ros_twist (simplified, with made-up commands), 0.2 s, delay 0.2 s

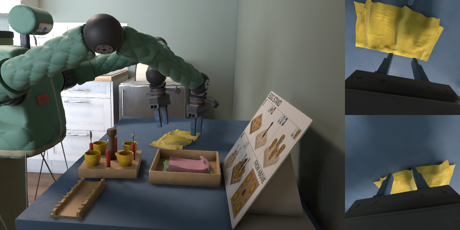R 805 73 46, -2 2 -100, -26 -96 -1, 52. L 658 65 74, 16 -4 -99, -23 -97 0, 50. Base. Camera 994 -1276 419, -21 95 -22, 98 22 2

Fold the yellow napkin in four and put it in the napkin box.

right_twist: {linear: {x: 0.011, y: -0.028, z: 0.009}, angular: {x: 0.00, y: 0.00, z: 0.00}}
right_gripper: {position: 0.052}
left_twist: {linear: {x: 0.000, y: 0.000, z: 0.000}, angular: {x: 0.00, y: 0.00, z: 0.00}}
left_gripper: {position: 0.050}
cmd_vel: {linear: {x: 0.000, y: 0.000}, angular: {z: 0.00}}
